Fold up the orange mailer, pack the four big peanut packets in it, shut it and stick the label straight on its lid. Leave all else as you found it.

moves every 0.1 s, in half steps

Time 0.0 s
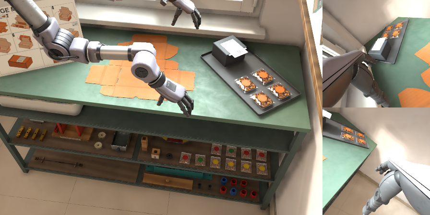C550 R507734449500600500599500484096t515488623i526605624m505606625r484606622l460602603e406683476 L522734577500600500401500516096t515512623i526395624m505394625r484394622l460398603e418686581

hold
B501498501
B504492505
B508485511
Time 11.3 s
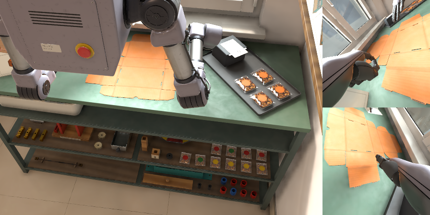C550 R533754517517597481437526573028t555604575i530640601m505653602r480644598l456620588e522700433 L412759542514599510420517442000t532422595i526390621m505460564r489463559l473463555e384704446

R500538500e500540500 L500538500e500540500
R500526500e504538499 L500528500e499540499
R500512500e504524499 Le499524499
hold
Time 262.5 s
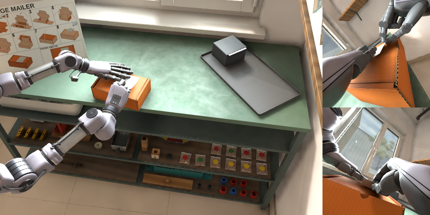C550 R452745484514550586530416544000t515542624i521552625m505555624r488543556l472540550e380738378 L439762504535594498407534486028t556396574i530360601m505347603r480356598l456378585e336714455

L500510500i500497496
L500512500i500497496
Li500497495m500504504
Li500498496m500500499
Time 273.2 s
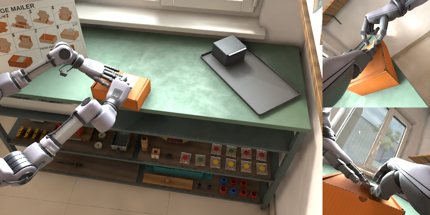C550 R452745486510563577535426557016t515532624i522563625m505562626r489540566l473537559e378736383 L428760499519598498403519514030t556396574i530356596m505345600r480355598l456378585e334718455

L499518499r500498497
Lm500503503
L497512497m500503504r500500498
Li500502502m500504505r500500499
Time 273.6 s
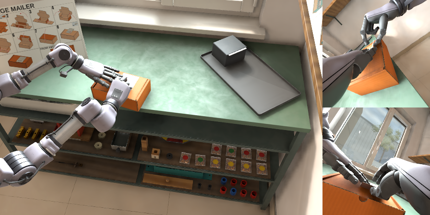C550 R452745486510563577535426557016t515532624i522563625m505562626r489540566l473537559e378736383 L428761499520598498403520514031t556396574i530356596m505344599r480355597l456378585e334719455

Lr500500498
Lr500501499
Li500502503r500500497
Lm500505505
Rt500499500 Li500503503m500505506r500498495
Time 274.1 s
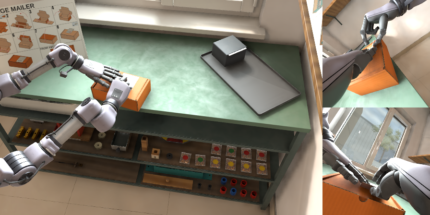C550 R452745486510563577535426557016t515532624i522563625m505562626r489540566l473537559e378736383 L428761499520598498403520513031t556396574i530355596m505344599r480354595l456378585e334719455

R500500497 Li500502502m500506507r500499498
R499500496 Lr500499500
R497500494 Li500503503m500507508
R497500494t500501500 Li500504504m500508508r500501503
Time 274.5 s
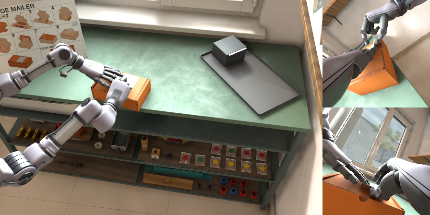C550 R452745485510563577535426557018t515530625i522563625m505562626r489540566l473537559e378736382 L428761499520598498403520513031t556396574i530356596m505344599r480353593l456378585e334719455

R496500493 Lm500508509r500502504
R498500491t501502500 Lm500508509
Li499503504m500508509r500502502
Rt501503500 Lm500509509
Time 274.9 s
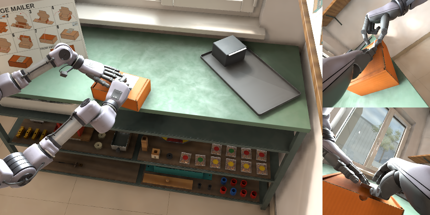C550 R452745485510563577535425557017t515530625i522563625m505562626r489540566l473537559e378737382 L428761499520598498403520514030t556396574i530357597m505345600r480354596l456378585e334719455

Lm500509509
Rt500502499 Li500502503r500501501
Li500502502m500508509
R497500494t500501499 Lm500509509r500501502
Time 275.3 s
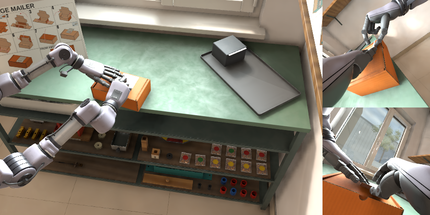C550 R452745484510563577535425557016t515532625i522563625m505562626r489540566l473537559e378737382 L428760499520598498403521514029t556396574i530357598m505346601r480355597l456378585e334719455

R496500493 Li500501500
R496500490 Li500502501
R495500488 Lm500509510r500501500
R495500488 Lr500501501
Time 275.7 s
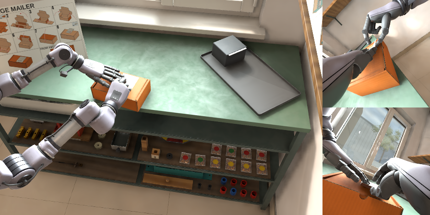C550 R451745483510563577535425557016t515531624i522563625m505562626r489540566l473537559e377738381 L428760499520598498403521514029t556396574i530358598m505346601r480355597l456378585e334719455

R496500490 Li500501501r500501500
R498498489 Li500500501r500501501
R496498487
Rt500499500 Lr500501502
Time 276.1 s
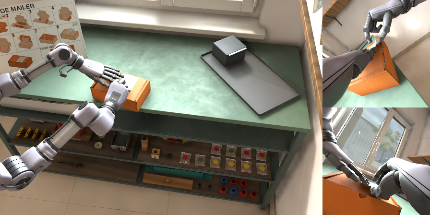C550 R451745481510563577535425557015t515533624i522563625m505562626r489540566l473537559e376739380 L428760499521598498403521514029t556396574i530358598m505346601r480355597l456378585e334719455

hold
hold
Lr500501501
hold
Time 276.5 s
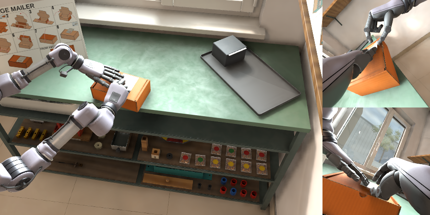C550 R451745481510563577535426557016t515531624i522563625m505562626r489540566l473537559e376739380 L428760499521598498403521514029t556396574i530358598m505346601r480355598l456378585e334719455

hold
Li500499500
R499502496
R496502490
R495500488
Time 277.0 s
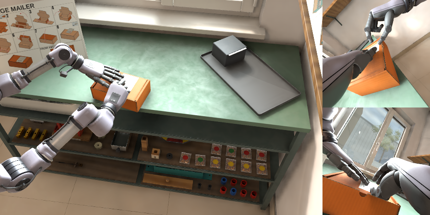C550 R450745480510563577535425557016t515531624i522563625m505562626r489540566l473537559e375740379 L428760499521598498403521514030t556396574i530357597m505346601r480355597l456378585e334719455

R493500490 Li500500499
R495500491
R496500490 L496510498
R496494490499500501500 L496500498m500510510
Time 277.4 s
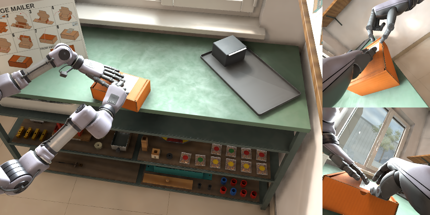C550 R449745478510563577535426557016t515531624i522563625m505562626r489540566l473537559e374741378 L428760499521598498403521514030t556396574i530357597m505346601r480355597l456378585e334719455

R499488490496500501500 L494490500
R499486493494500503500 L490478504m500510509
R497484494494500503500 L481468509r500500499
R500484497493500504500 L459458521m500506505
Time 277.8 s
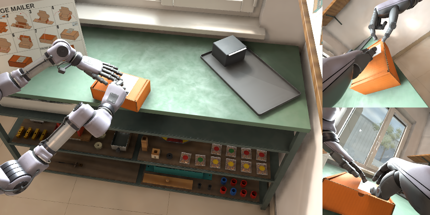C550 R449742476509566574536428560016t515531624i522563625m505562626r489540566l473537559e374742378 L426756500518598498403518513025t556396574i530357597m505356611r480356598l456378585e334719455

R503484500491502502500 L438452529500498503500m500495495r500499499
R507484505490502504500 L429450534m500492493
R507486507488502505500 L427452536m500492492
R510488508488504505500 L426450537m500495495
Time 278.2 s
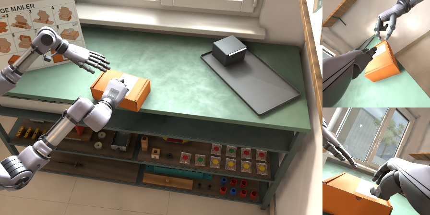C550 R450739477508572569539434564016t515531624i522563625m505562626r489540566l473537559e375739381 L411745507517598498402517512028t556396574i530357597m505349605r480355597l456378585e327725459

R510488508490504504500 L432454535499498501500m500497497
R506494503493502501500 L456472520
hold
hold
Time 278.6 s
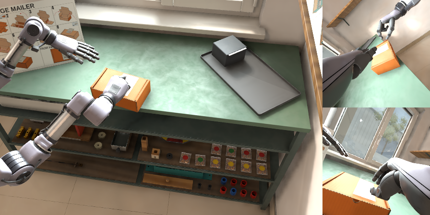C550 R451738478508575565542438567016t515531624i522563625m505562626r489540566l473537559e376736383 L402739512517599498402517511029t556396574i530357597m505346602r480355597l456378585e322727463

R500500500 L501500499
hold
Rt514505500i501511502m500505502r500500502
Rt538522492i504539498m500521505r500499515l500500506
